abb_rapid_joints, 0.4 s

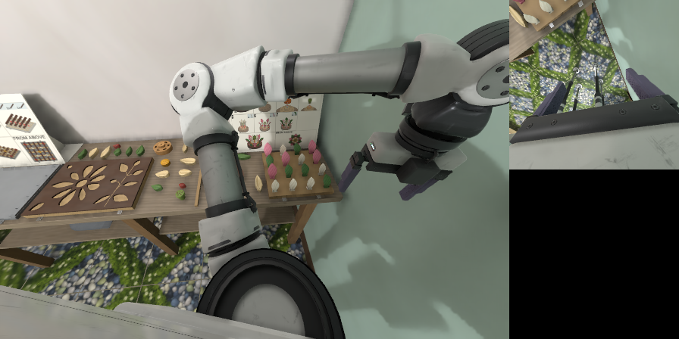R joints -33 113 57 125 52 101 77, 475 -195 1103, 0 0 -100, 0 -100 0, 110. Torso joints 600. Base. Camera 246 12 1388, 64 11 -76, 16 -99 0
MoveAbsJ [-33.1,112.9,56.7,125.5,51.6,100.8,76.9], vmax, fine, tool0;
g_MoveTo 110.0;
Set_torso [599.5];
Set_base [0.0,0.0,0.0];

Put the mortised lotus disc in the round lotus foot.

Set_base [38.3,70.7,-4.3];
